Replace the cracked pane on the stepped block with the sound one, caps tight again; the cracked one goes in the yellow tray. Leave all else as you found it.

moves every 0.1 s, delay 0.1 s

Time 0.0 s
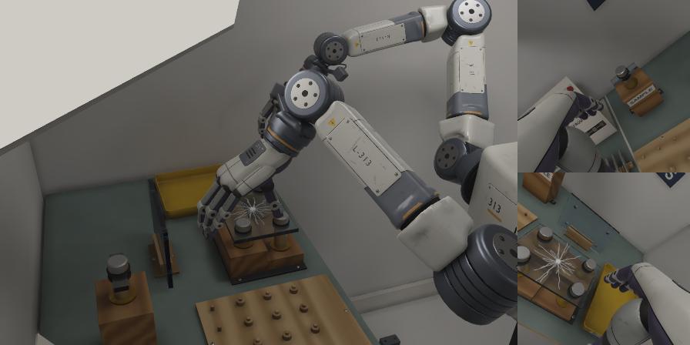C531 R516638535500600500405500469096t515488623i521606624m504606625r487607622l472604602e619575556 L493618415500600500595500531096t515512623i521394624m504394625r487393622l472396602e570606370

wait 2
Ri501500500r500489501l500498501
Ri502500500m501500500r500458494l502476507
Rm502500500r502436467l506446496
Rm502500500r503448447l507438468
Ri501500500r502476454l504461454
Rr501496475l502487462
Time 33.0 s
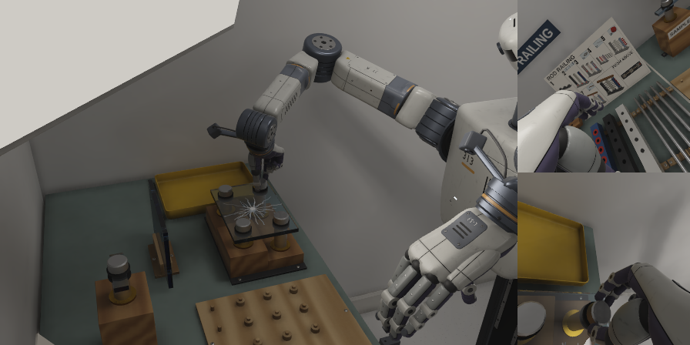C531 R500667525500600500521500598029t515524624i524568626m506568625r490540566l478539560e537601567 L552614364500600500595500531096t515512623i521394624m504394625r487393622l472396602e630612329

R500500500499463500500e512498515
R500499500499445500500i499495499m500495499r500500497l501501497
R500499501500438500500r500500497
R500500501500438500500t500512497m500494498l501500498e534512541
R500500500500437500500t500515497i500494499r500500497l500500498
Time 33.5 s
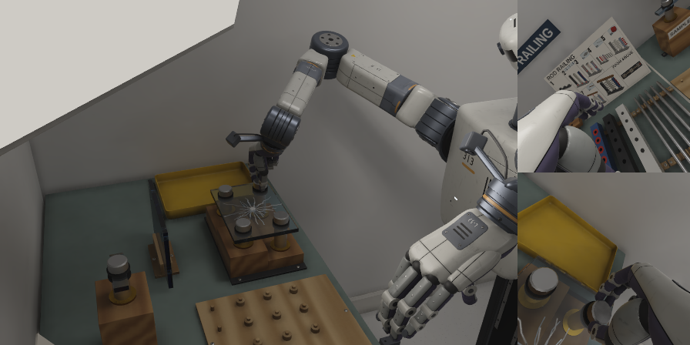C531 R500667525501600500452500588027t516525624i523567625m506567625r490540561l479540555e546603579 L552614364500600500595500531096t515512623i521394624m504394625r487393622l472396602e630612329

R500500500499437500500t500517496i500493498m500494498l500500498
R500500501499437501500r500501497l500500498
R499500501499439501500i499493498m500493498l500501498
R499500501500442501500t499517495r500501498
R499500500500445500500
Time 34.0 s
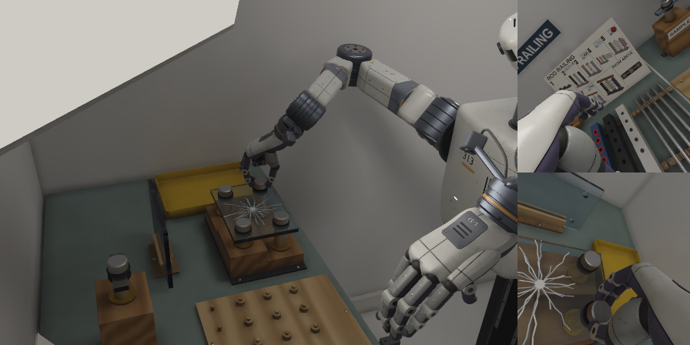C531 R500667525501600500400501504026t516526624i524567625m506567625r490541558l479540552e568620597 L552614364500600500595500530096t515512623i521394624m504394625r487393622l472396602e630612329

R499500500499447500500
R498500501499449500500r500501499l500501499
R498500501499450500500
R498500500499450500500
R498500500499449499500r499501499
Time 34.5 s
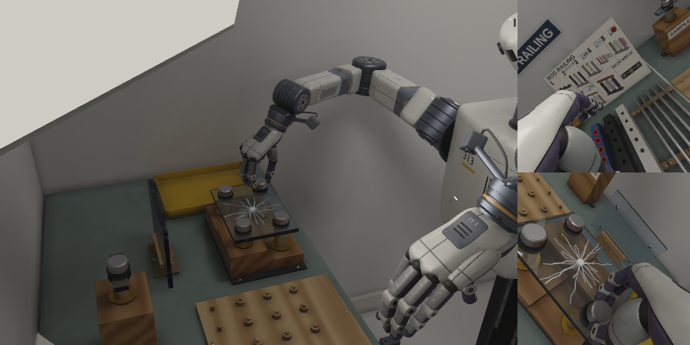C531 R500667525500600501432501427026t516526624i524567625m506567625r490542556l478542551e573624600 L552614364500600500595500531096t515512623i521394624m504394625r487393622l472396602e630612329

R498500500499447499500
R498500500499444499500
R498499500499441499500
R498499499499438499500e452479469
R499500499500436499500
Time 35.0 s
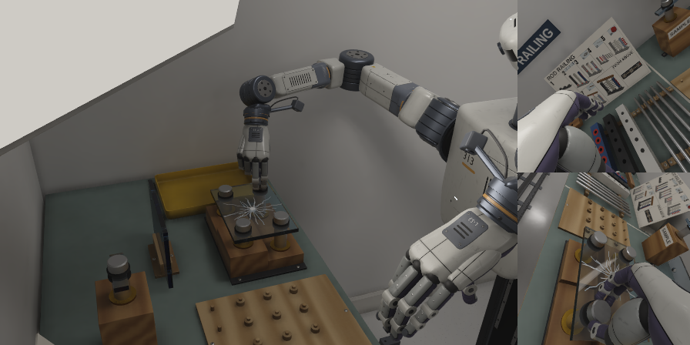C531 R500667525499600500516500401026t516527624i524568625m506568625r490542556l478542551e558616591 L552614364500600500595500531096t515512623i521394624m504394625r487393622l472396602e630612329

R499499499500437499500t498515496r500501500e454481461
R499499499500437499500
R499499498501437499500e462485459
R500500498501437499500e468486461
R500499499501436499500
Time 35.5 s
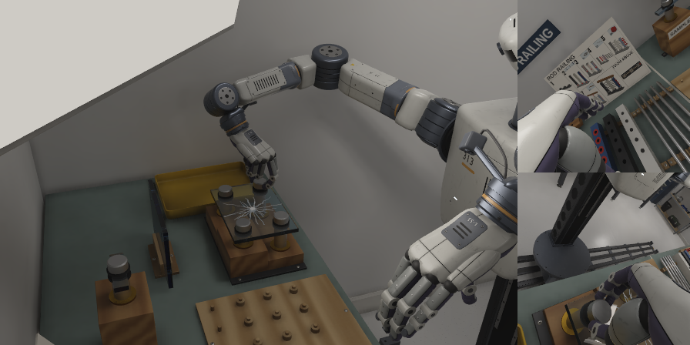C531 R499666525499600499593501463026t516527624i524568625m506568625r490543556l478542551e540609574 L552614364500600500595500531096t515512623i521394624m504394625r487393622l472396602e630612329

R500499499501436499500e481492472
R500499499501442499500t499511497i499495499m500494498e487492479
R500499499501461499500t500503500i500499500m500498500
R500499499501486499500t500499500i500501500m500501500
R500500500501520500500t500497500i500503500m500503500
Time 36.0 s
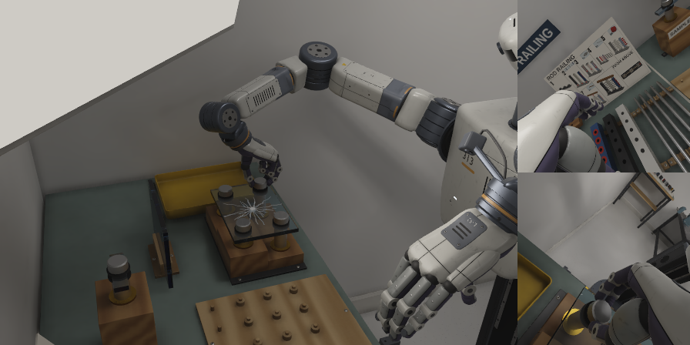C531 R499666525500600500588500547028t515525625i524568625m506569626r490543556l478542551e534606565 L552614364500600500595500531096t515512623i521394624m504394625r487393622l472396602e630612329

R500500500500546500500t500495500i500506500m500506500e506505511
R500500500500561500500t500492500i500508500m500507500r500500503l500499501
R500500500500563500500t500494500i500505500m500505500r500497506l501498505e519505526
R501500500500563500500t500497500r500499504l500498504
R501500500500564500500r500498506l501498506e532507537
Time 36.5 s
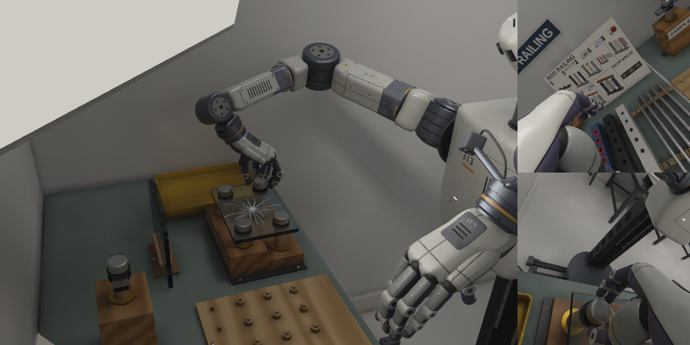C531 R499667525500600501596500471043t515518624i524576625m506576626r490541560l478540554e541609575 L552614364500600500595500531096t515512623i521394624m504394625r487393622l472396602e630612329

R501499501499564500500m501499500r500499505
R500499501499563500500l501500504
R500499500499563500500l500500502
R500500499500562501500r500500501
R501500499500561501500
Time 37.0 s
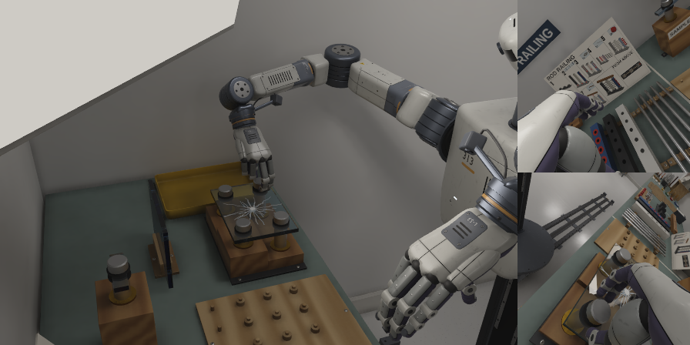C531 R499667525501600501513501401043t515518624i524576625m507575626r490540566l478539559e560616593 L552614364500600500595500531096t515512623i521394624m504394625r487393622l472396602e630612329

R501499499499559501500
R500499500499555501500
R500499500499552501500
R500500499500551500500
R500500499500551500500
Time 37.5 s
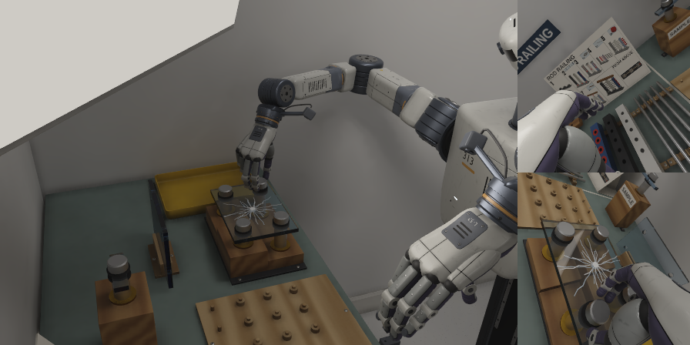C531 R499666525500600500435500424043t515518624i524576625m507575626r490540566l478539559e574624600 L552614364500600500595500531096t515512623i521394624m504394625r487393622l472396602e630612329

R500500499500551500500
R500500500500552500500
R499500500500554500500e474481487
R499500500500557500500
R498499500501560500500
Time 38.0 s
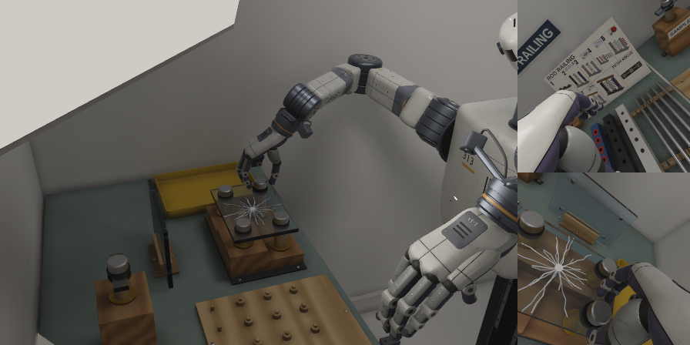C531 R500667525501600499400501499043t515518624i524576625m507575626r490540566l478539559e566619596 L552614364500600500595500531096t515512623i521394624m504394625r487393622l472396602e630612329

R499500500501563499500
R499500500501564499500e447465454
R500500500501564499500
R500500500502564499500t500501500i500499500m500498500e460477456
R500500500501563499500t500511500i500488500m500494500e467483458
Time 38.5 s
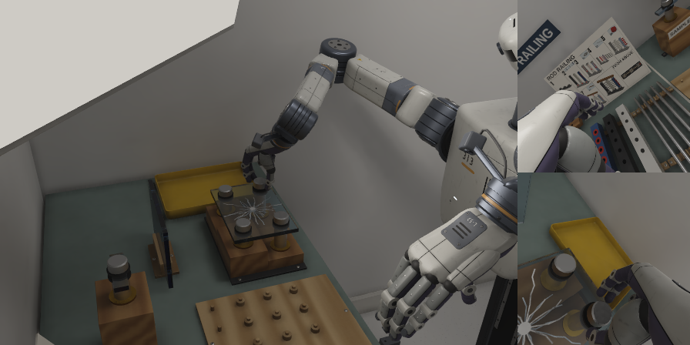C531 R499666525500600499457501590042t515518624i524576625m507575626r490540566l478539559e544605577 L552614364500600500595500531096t515512623i521394624m504394625r487393622l472396602e630612329

R500500500501563499500e475483463
R500500500501550499500t500505500i499494500m500494500e484486473
R500499500501527499500t500499500i499498500m500494500
Rt502505499i499496499m499497499
Rt502512497i499492498m499495498r500500497l501501498
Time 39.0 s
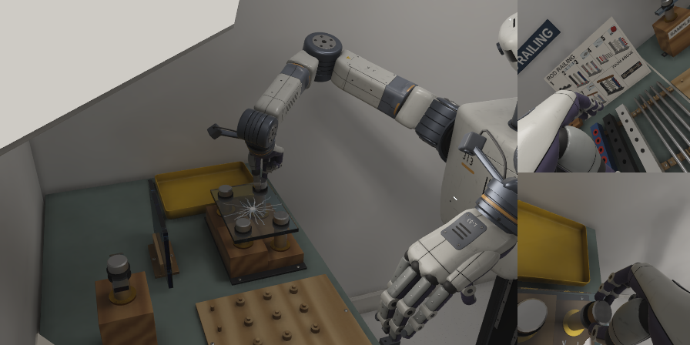C531 R499666525500600500520500598029t514524625i524567626m507569626r490540566l478539559e537600566 L552614364500600500595500531096t515512623i521394624m504394625r487393622l472396602e630612329

Rt502514496
R500500499500500500500r500500497l501501497
Rt501513497i499493498m500495498r500500497
R501499500500486500500i499492498r500500497l500500498
R501499501499463500500r500500497l500500498
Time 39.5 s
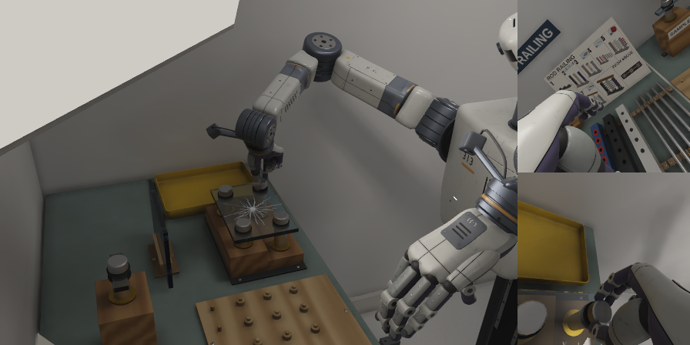C531 R499666525501600500520500598027t515526624i524566626m506568625r490540562l479540556e537600567 L552614364500600500595500531096t515512623i521394624m504394625r487393622l472396602e630612329

R500499500499445500500e521500527
R500499500499438501500r500501497l500501498
R500499500500437501500t500514497l500501498
R501500500500436500500t500513497r500501497l500501498
R500500500500437500500t500514496r500501498l500501498
